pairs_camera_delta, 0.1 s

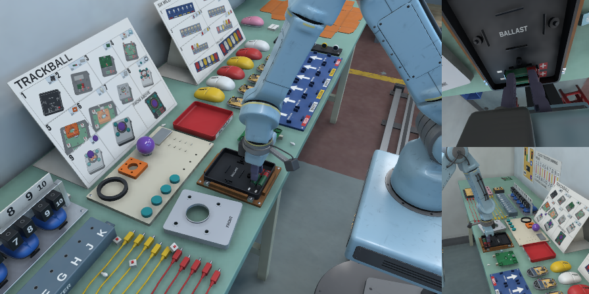R 85 67 913, 0 76 64, 44 -58 69, 20. Camera 680, 0 -76 -65

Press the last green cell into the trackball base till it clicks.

position x=-4 y=-9 z=-4 rotation rx=+0.0 ry=+0.7 rz=+0.7
